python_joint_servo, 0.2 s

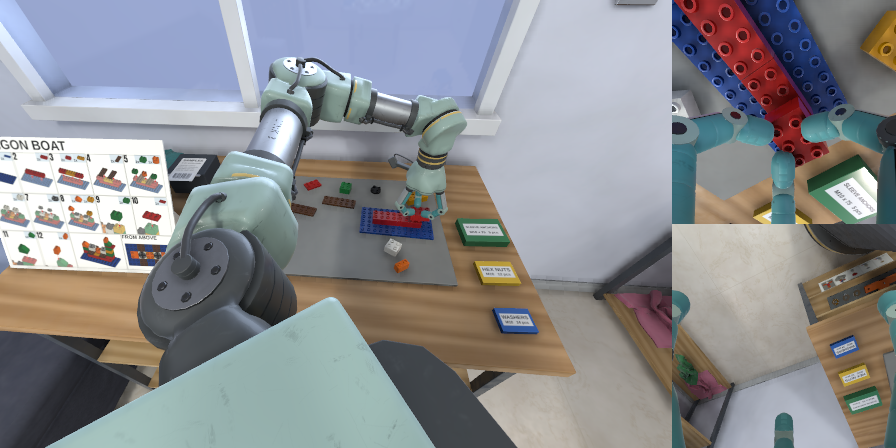R joints 113 35 -79 105 -116 136 114, 425 -153 314, 0 0 -100, 0 100 0, 142, tips 0 -82 147, 71 41 147, -71 41 147. L joints 103 59 -115 93 -109 89 53, 500 396 61, 1 -2 -100, 67 74 -1, 23, tips 0 22 133, 15 -8 132, -16 -10 132. Torso joints 265. Base. Head 59 46. Camera 67 71 542, 35 60 -72, 86 -51 0
right.servo_j([1.971, 0.609, -1.386, 1.832, -2.026, 2.379, 1.995])
right.gripper.move(0.142)
right.move_thumb(0.000, -0.082, 0.147)
right.move_index(0.071, 0.041, 0.147)
right.move_middle(-0.071, 0.041, 0.147)
left.servo_j([1.799, 1.032, -2.012, 1.621, -1.904, 1.548, 0.928])
left.gripper.move(0.023)
left.move_thumb(0.000, 0.022, 0.133)
left.move_index(0.015, -0.008, 0.132)
left.move_middle(-0.016, -0.010, 0.132)
torso.move(0.265)
base.move(0.000, 0.000, 0.000)
head.move(1.035, 0.802)

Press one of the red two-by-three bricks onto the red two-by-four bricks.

left.servo_j([1.801, 1.018, -2.020, 1.616, -1.912, 1.561, 0.931])
left.gripper.move(0.008)
left.move_thumb(0.000, 0.018, 0.130)
left.move_index(0.012, -0.007, 0.130)
left.move_middle(-0.011, -0.006, 0.129)
